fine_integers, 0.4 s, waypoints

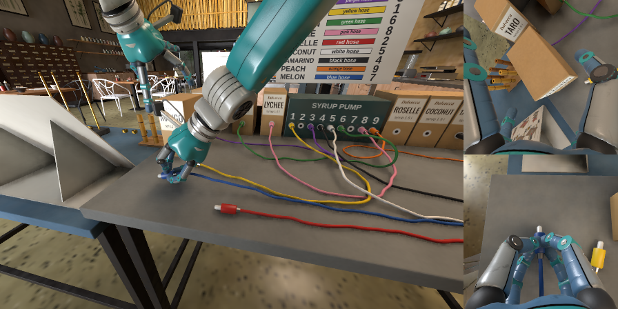R 499 76 41, 21 61 -76, 48 -74 -46, 6, tips 0 -5 121, 5 0 121, 0 15 121, -18 0 122. L 636 76 217, 59 -26 -76, -40 -91 0, 112, tips 0 63 123, 96 0 109, 0 -63 123, -96 0 109. Base. Head -9 28. Camera 167 -14 245, 88 -14 -46, -15 -99 0
49942,7610,4123,-24396,-5480,-4845,644,0,-452,12075,484,0,12060,0,1532,12098,-1757,0,12195,63575,7600,21697,27646,-5826,10095,11197,0,6281,12314,9620,0,10861,0,-6256,12305,-9615,0,10867,0,0,0,-1543,4814

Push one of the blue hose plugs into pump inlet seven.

49981,7606,6905,-24402,-5488,-4844,0,0,1328,10783,-2008,0,9973,0,-1058,10401,1132,0,10201,63574,7615,21697,27645,-5824,10095,11219,0,6238,12285,9548,0,10909,0,-6344,12331,-9582,0,10898,-19,0,2,-1518,4814
